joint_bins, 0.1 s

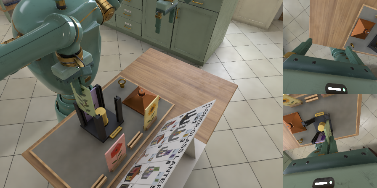R joints 135 50 -91 111 -110 132 18, 434 -223 277, 1 -1 -100, -1 -100 1, 5. L joints 163 52 -128 107 164 -115 82, 445 293 284, 0 0 -100, 0 -100 0, 110. Torso joints 225. Base. Camera 837 -471 743, -37 56 -74, 82 58 2

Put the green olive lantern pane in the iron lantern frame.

119 131 129 136 126 120 136 0 128 128 128 128 128 128 128 255 128 128 128 128
